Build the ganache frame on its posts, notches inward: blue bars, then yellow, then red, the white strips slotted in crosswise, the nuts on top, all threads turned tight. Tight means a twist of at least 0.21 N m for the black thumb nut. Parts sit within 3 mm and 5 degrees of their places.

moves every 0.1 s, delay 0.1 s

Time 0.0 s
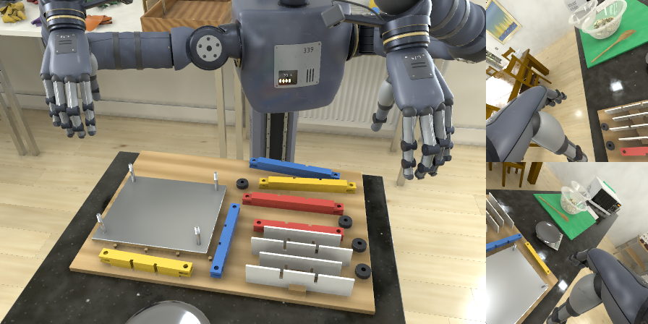C538 R434588402500600500517500401096t515488623i521606624m504606625r487607622l472604602e398592477 L557586370500600500483500599096t515512623i521394624m504394625r487393622l472396602e613572437

hold
R500498500 L500498500
R500495500e500495500 L500495500e500495500
R500490500e500491499 L500489501e501489500
R500484501e500486499 L501484501e501484500
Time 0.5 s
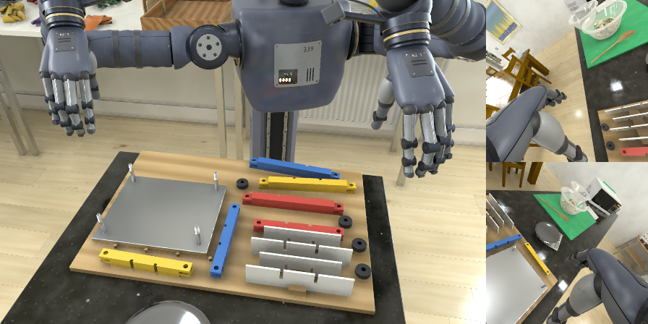C538 R434586402500600500517500401096t515488623i521606624m504606625r487607622l472604602e398590477 L557583369500600500483500599096t515512623i521394624m504394625r487393622l472396602e612570437

R501480501e500480500 L501480500e500481500
R501476500e500474502 L501476500e499478500
R500473500e500471503 L500473500e498475500
R500474500e500473502 L500475500e499476500
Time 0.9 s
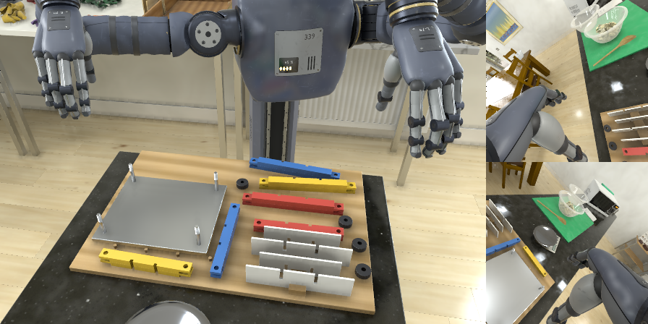C538 R434576402500600500517500401096t515488623i521606624m504606625r487607622l472604602e398579477 L557573369500600500483500599096t515512623i521394624m504394625r487393622l472396602e612560437

R500476500e500476500 L500476501e500477500
R500478500e500479499 L500478501e500477500
R500478500e500479500 L500478500e500478500
R501478500e500478500 L500478500e500478500
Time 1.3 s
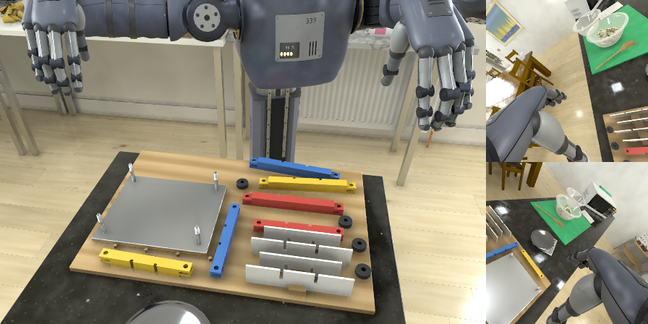C538 R434566402500600500517500401096t515488623i521606624m504606625r487607622l472604602e398569478 L557563370500600500483500599096t515512623i521394624m504394625r487393622l472396602e612550437

R501477500e500478500 L500478500e500478500
R500478501e500478500 L500478500e500478500
R500478501e500478500 L501478500e500478500
R500479500e500480499 L500479500e501479500
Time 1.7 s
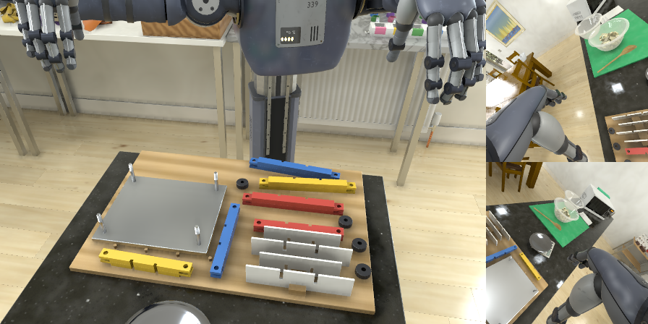C538 R434556402500600500517500401096t515488623i521606624m504606625r487607622l472604602e398559478 L557554370500600500483500599096t515512623i521394624m504394625r487393622l472396602e612541437

R500478500e500478500 L500478500e500478500
R500477500e500478500 L500478500e500478500
R501478500e500479500 L500479501e500478500
R501479500e500479500 L501479501e500479500
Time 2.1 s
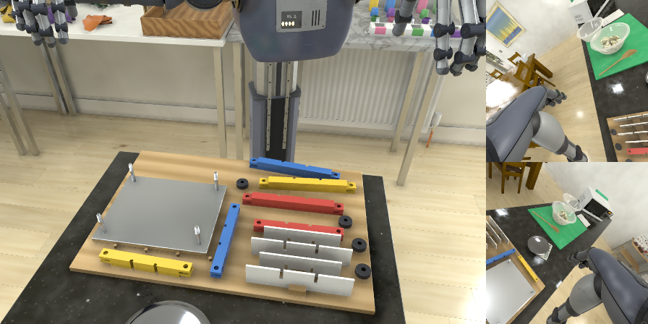C538 R434547402500600500517500401096t515488623i521606624m504606625r487607622l472604602e398550478 L557545370500600500483500599096t515512623i521394624m504394625r487393622l472396602e612531437

R500480500e500480500 L501479500e500480500
R500480500e500480500 L500479500e500480500
R500480500e500481500 L500480500e500479500
R500480501e500480500 L500480500e500480500
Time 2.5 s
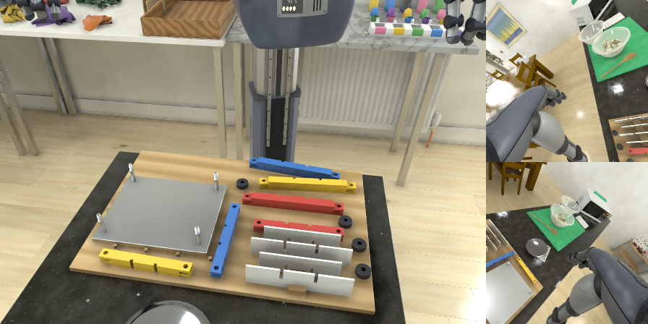C538 R434538402500600500517500401096t515488623i521606624m504606625r487607622l472604602e398541478 L557536370500600500483500599096t515512623i521394624m504394625r487393622l472396602e612523437

R500482501e500483499 L500482500e501481500
R501486500e500490496 L500486501e502483499
R501491500e500495496 L501492500e503489500
Re500497499
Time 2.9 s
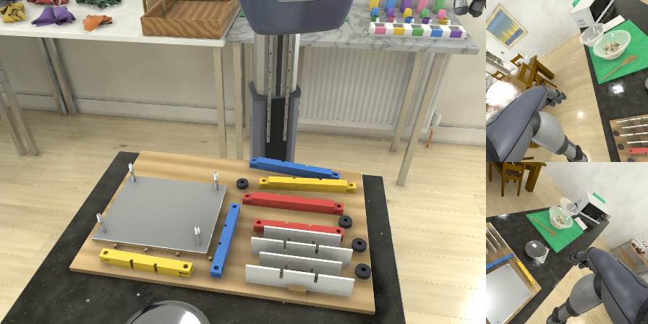C538 R435532402500600500517500401096t515488623i521606624m504606625r487607622l472604602e398536476 L557530370500600500483500599096t515512623i521394624m504394625r487393622l472396602e613516437

L500500500
hold
hold
hold
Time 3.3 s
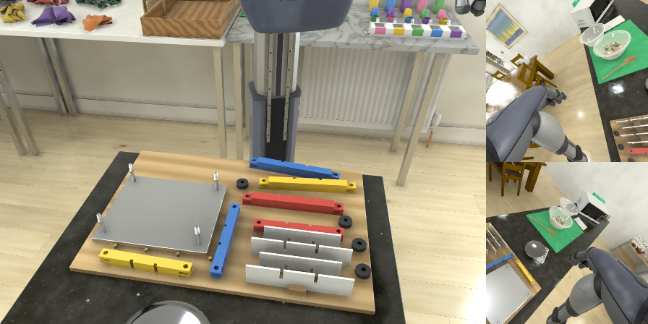C538 R435532402500600500517500401096t515488623i521606624m504606625r487607622l472604602e398536477 L557530370500600500483500599096t515512623i521394624m504394625r487393622l472396602e613516437

hold
R500500500 Lr500502501
Li501500500m501500500r500525500l501510505
Li502500500m502500500r501555484l504540505
L500499500i502500500r502560458l507562484
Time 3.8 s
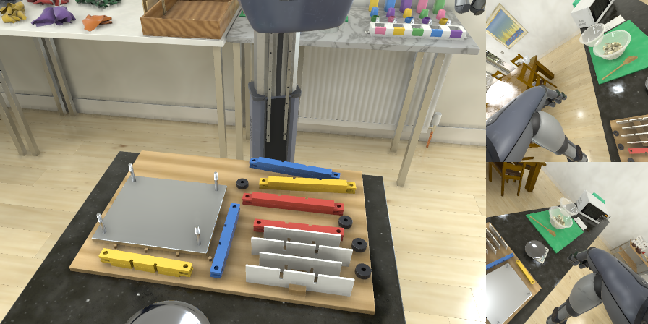C538 R434532402500600500517500401096t515488623i521606624m504606625r487607622l472604602e398536476 L557530370500600500483500599096t515512623i522394624m504394625r487409623l472401605e613516437

Lr502539446l506553457
Ll503525456
Li501500500l500503472
Lr500500496l500500493
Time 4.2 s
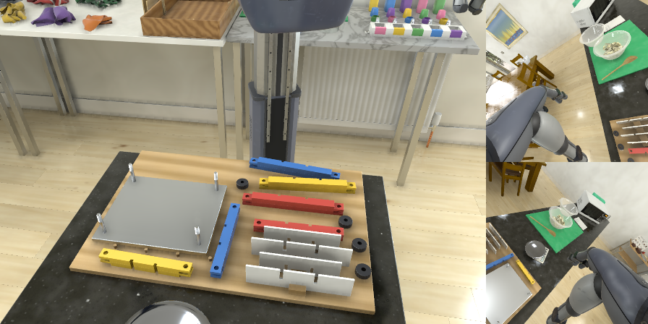C538 R434532402500600500517500401096t515488623i521606624m504606625r487607622l472604602e398536476 L557530370500600500483500599096t515512623i523394624m506394625r490460568l479462566e612516437

Ll501500498
Rr500498500 Ll501500498
Ri501500500m501500500r500475500l501490505
Ri502500500m502500500r501445484l504460505
Rr502440459l507438484
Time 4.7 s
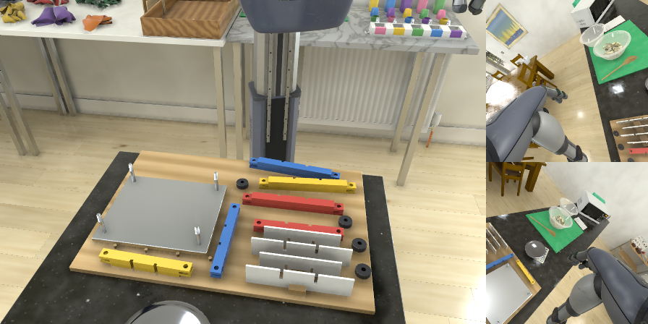C538 R434532402500600500517500401096t515488623i522605624m504606625r487591622l472599605e398536477 L557530370500600500483500599096t515512623i524395624m506394625r490460567l479461560e612516437

Ri502500500r503461446l506447457
Rr502487461l503475456
Rl500497475
Rr500500496l500502492
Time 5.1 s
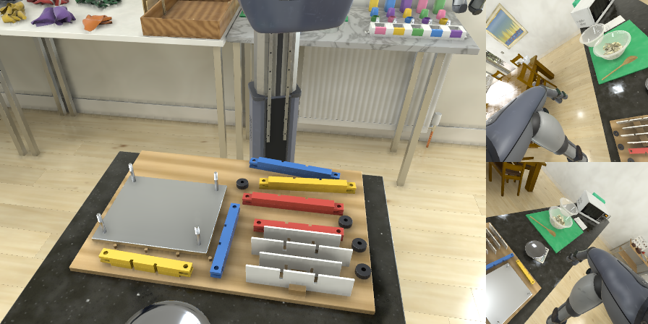C538 R434532402500600500517500401096t515488623i524605624m506606625r490540568l479538566e398536477 L557530369500600500483500599096t515512623i524395624m506394625r490460567l479461560e612516437

Rl501500496
R500502500500499500500r500500499l501500496
R501506499501497500500l500500498
R503513497503495500500l500500499
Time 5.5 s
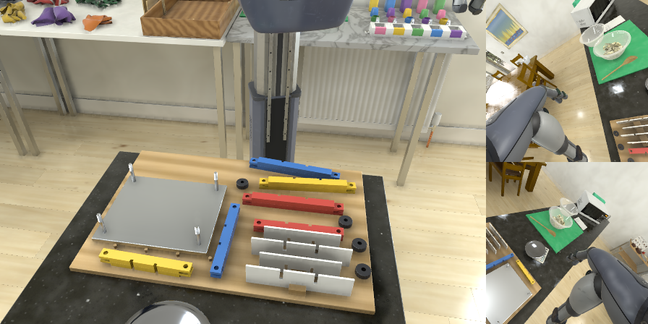C538 R434533402500600500518500402096t515488623i524605624m506606625r490540566l479539560e398537476 L557530370500600500483500599096t515512623i524395624m506394625r490460567l479461560e612516437

R505521496504492500500
R508527495505489500500e501516493 Le500499500
R511533495505486500500e503521490
R516537494505483500500e503523489
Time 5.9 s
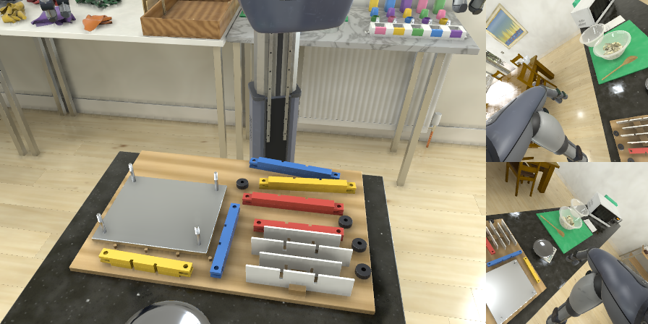C538 R437542400500600507531506405096t515488623i524605624m506606625r490540566l479539560e398543473 L557530370500600500483500599096t515512623i524395624m506394625r490460567l479461560e613515437

R521543495506480500500e505525487
R527545495506477499500e508528482
R534548496506473498500e511529479
R541548498505470498500e513528478
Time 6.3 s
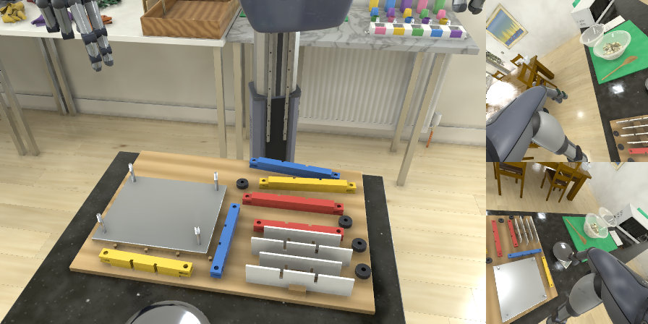C538 R447561398497599515559514420096t515488623i524605624m506606625r490540566l479539560e402555466 L557530370500600500483500599096t515512623i524395624m506394625r490460567l479461560e613515437

R548547501504468498500e516527476
R554546504503466497500e519527474
R559544508501464496500e522525473
R562541513500462495500e525523472
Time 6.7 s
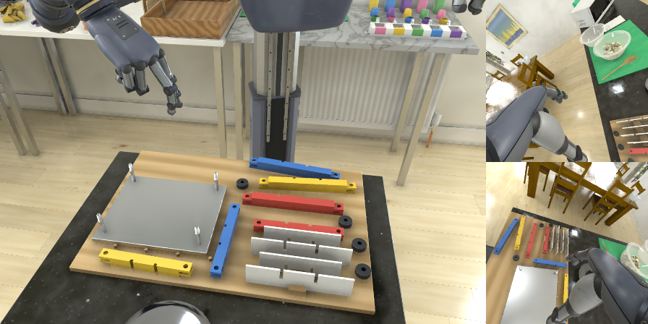C538 R467582399492598518590515458096t515488623i524605624m506606625r490540566l479539560e410566455 L557530369500600500483500599096t515512623i524395624m506394625r490460567l479461560e613515437

R563537517500461495500e527520471
R562533521499461494500e529517471
R561529525498461494500e531513471
R557526529498461494500e532510472
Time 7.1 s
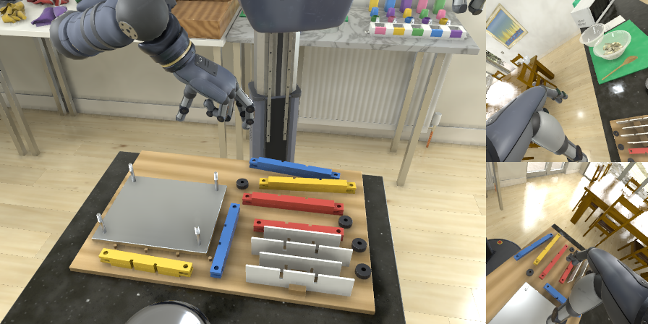C538 R494597406491599512599507515096t515488623i524605624m506606625r490540566l479539560e422573442 L557530369500600500483500599096t515512623i524395624m506394625r490460567l479461560e613515437

R552523531498463494500e532506474
R546521532498465494500e532504476
R540518532498467495500e530501478
R534516532498469495500e530499480
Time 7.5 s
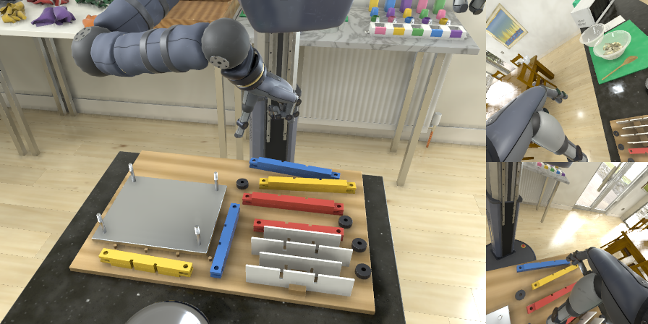C538 R516607419494600505577502564096t515488623i524605624m506606625r490540566l479539560e436575431 L557530369500600500483500599096t515512623i524395624m506394625r490460567l479461560e613515437

R527514530498472496500e526498484
R521513527499476497500e523497486
R516511522499480497500e520497489
R512509518500483498500e516497491
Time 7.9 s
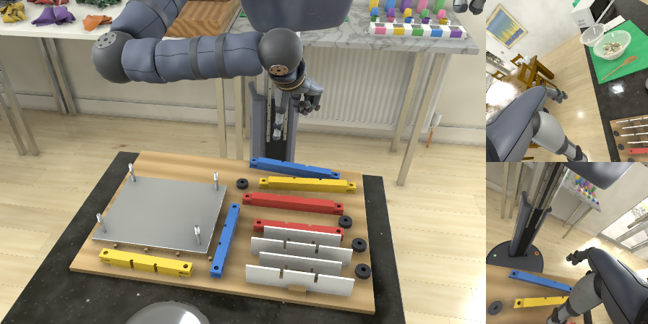C538 R527613430498600501546501589096t515488623i524605624m506606625r490540566l479539560e446574424 L557530370500600500483500599096t515512623i524395624m506394625r490460567l479461560e613515437

R508507514500487498500e513497493
R505505510500491499500e509497495
R502502506
R501500502500499500500
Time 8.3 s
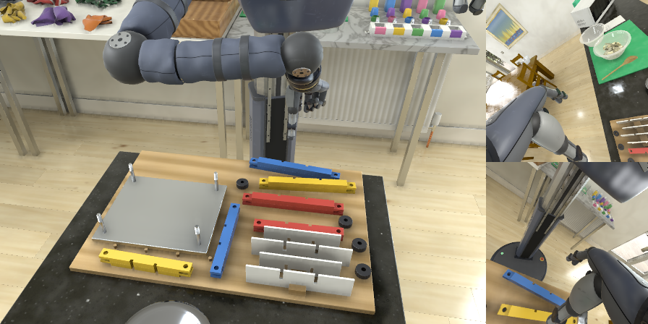C538 R531616436500600500530500596096t515488623i524605624m506606625r490540566l479539560e451573422 L557530369500600500483500599096t515512623i524395624m506394625r490460567l479461560e613515437

hold
R500500500
hold
R500502500t500505501i500492501m500495500 L501501501500501500500
R500508500t500512501i500485501m500488500 L503507505500504500500
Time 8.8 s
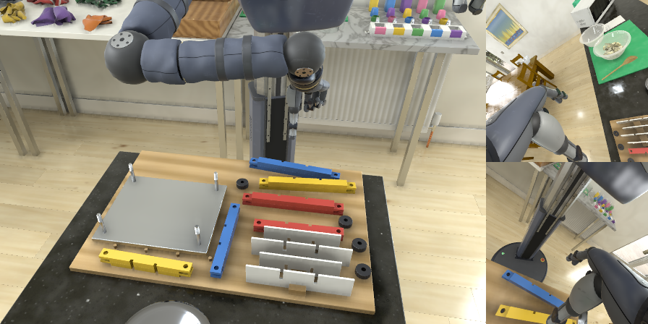C538 R531616436500600500530500596096t515489623i524603625m506605625r490540566l479539560e451573422 L557530370500600500484500599096t515512623i524395624m506394625r490460567l479461560e613516437

R500516500i500486501m500488500 L507516509500508500500
R500528501t500513500i500489500m500488500 L513530516500515500500
R501538500t500513500i500489500m500488500 L518542523500521500500
R501542500t500514500i500489500m500488500 L522553529500527500500
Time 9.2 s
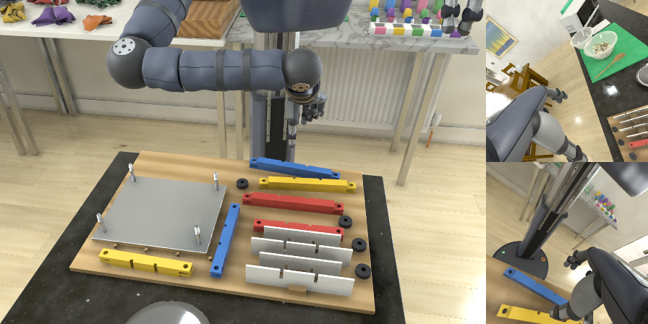C538 R531628436500600500530500596068t515505624i524586626m506589625r490540566l479539560e451578424 L562542376500600500504500600096t515512623i524395624m506394625r490460567l479461560e626526440

R501538500t500513500i500489500m501488500 L524558532501530501500
R500527501t500511500i500488500m501488500 L524560533501531501500e550544533
R500516501t500510500i500489500m500488500 L524560533500531500500
R500507500t500509500i500494500m500493500 L523560534500531500500
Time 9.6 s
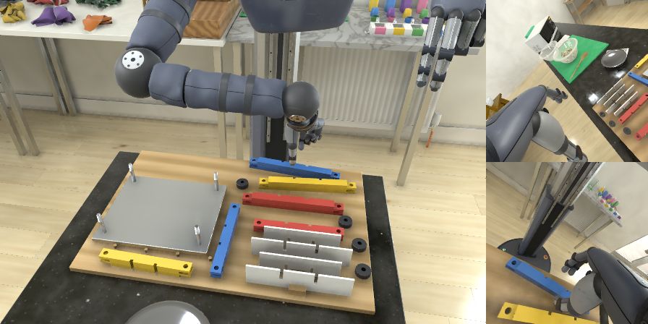C538 R531640436500600500530500596038t515519624i524571626m507574625r490540566l479539560e452583427 L573567390500600499547500588096t515512623i524395624m506394625r490460567l479461560e647545453

Rt500502500i500497500m500495500 L523560534501531500500
Rt500503500m500496500 L524560533501531500500
Ri500497499m500498499 L525561532500531500500
Rt501513497i499493498m500494498r500500498l500501498 L524561533500531500500
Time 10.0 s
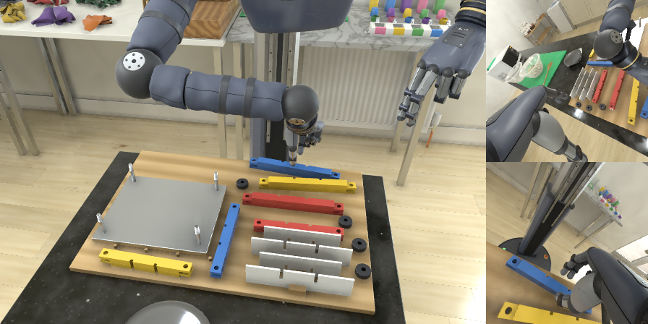C538 R531641436500600500530500596029t515524624i524568626m506568625r490540566l479539560e452584427 L583593404500600500581500558096t515512623i524395624m506394625r490460567l479461560e659559471

Rt500504499i500498499m500498499r499500500l500500499 L523559532500530500500
Rt501509498i499496499m500495499r500501498l500500498 L521553529500527500500e507513524
Rt499495501i500504501m500502501r500500501l500500501 L518545525500524500500e504509516
L513532517500518500500
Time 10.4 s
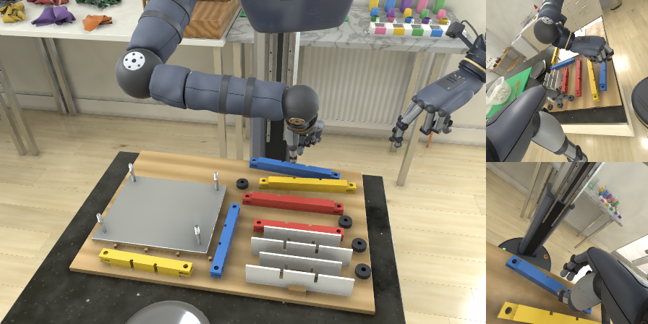C538 R531640436500600500530500596017t516532623i523564624m506564624r490540565l478539558e452583427 L592616416500600500598500522096t515512623i524395624m506394625r490460567l479461560e663565482

L508520510500511500500
Rt500497501 L503509505
hold
hold
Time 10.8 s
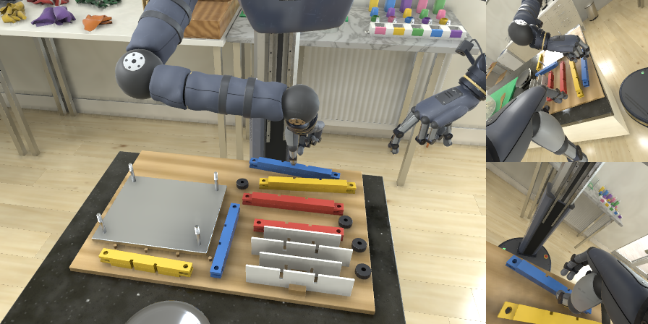C538 R531640436500600500530500596026t515526624i523568625m506567625r490540566l478539560e452584427 L594621419499600500599501512096t515512623i524395624m506394625r490460567l479461560e663566484

hold
R500504501
R499509501
R499514501
R499517501
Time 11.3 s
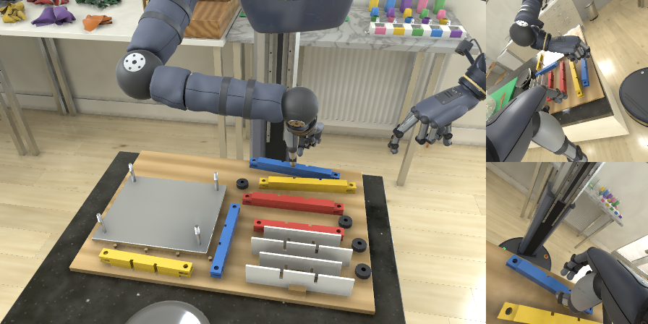C538 R531643436500600500530500596026t515526624i523568625m506567625r490540566l478539560e452585428 L594621419500600500599501512096t515512623i524395624m506394625r490460567l479461560e663566484

R500514501 L500500500
R500509500e501500500
hold
hold
